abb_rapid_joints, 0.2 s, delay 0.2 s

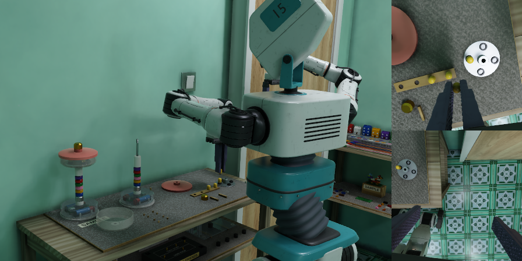R joints 122 58 -93 98 -70 111 -137, 420 -320 316, 0 0 -100, 0 -100 0, 128. L joints 95 3 -100 80 -83 82 -101, 448 -44 93, -1 1 -100, 5 -100 -1, 13. Torso joints 364. Base. Camera -855 1059 621, 78 -58 -21, -59 -81 3
T_ROB_R: MoveAbsJ [121.8,58.4,-93.4,97.8,-69.5,110.9,-137.2], vmax, fine, tool0;
T_ROB_R: g_MoveTo 128.0;
T_ROB_L: MoveAbsJ [95.1,3.2,-99.5,80.2,-83.0,82.2,-101.1], vmax, fine, tool0;
T_ROB_L: g_MoveTo 13.0;
Set_torso [363.6];
Set_base [0.0,0.0,0.0];

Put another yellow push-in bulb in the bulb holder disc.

T_ROB_L: MoveAbsJ [90.5,-7.5,-100.7,67.5,-85.4,80.2,-115.3], vmax, fine, tool0;
T_ROB_L: g_MoveTo 0.4;
Set_base [-0.1,0.0,0.0];
